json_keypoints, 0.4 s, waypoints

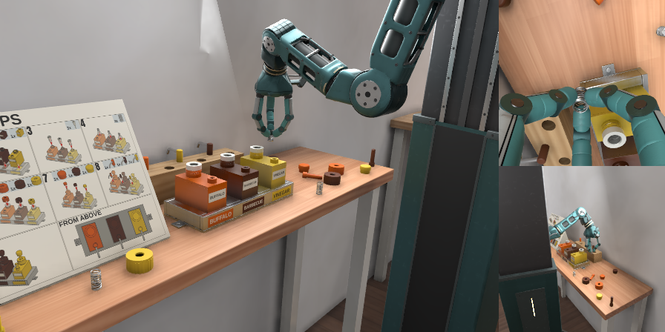R 127 -385 136, -1 0 -100, 51 86 -1, 10, tips 0 -14 151, 11 6 151, -11 7 151. Base. Camera 826 513 397, -55 -78 -30, -82 57 4
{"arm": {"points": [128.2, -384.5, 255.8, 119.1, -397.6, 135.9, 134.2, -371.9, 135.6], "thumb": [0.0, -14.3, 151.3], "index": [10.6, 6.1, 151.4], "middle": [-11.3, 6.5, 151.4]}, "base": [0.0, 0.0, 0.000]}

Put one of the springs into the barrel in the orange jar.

{"arm": {"points": [283.0, -336.1, 287.4, 277.3, -344.3, 167.4, 287.1, -326.8, 167.4], "thumb": [0.0, -5.4, 146.8], "index": [-0.4, -0.9, 145.4], "middle": [-1.2, -1.5, 145.6]}}
